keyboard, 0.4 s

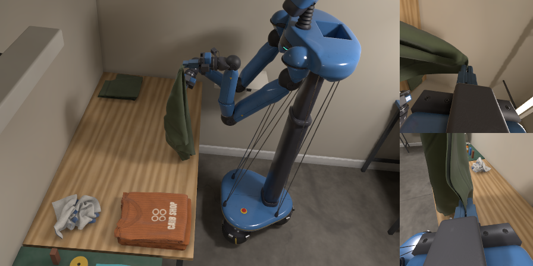R -5 1117 1577, -37 47 -80, -93 -22 30, 7. L 14 825 1418, -98 17 8, -17 -98 -5, 3. Base. Camera 1479, 7 66 75, 100 -10 0

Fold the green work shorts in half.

R> d9 r15 w41 i8 e5 j8 x2 L> d2 f17 s4 e3 z2
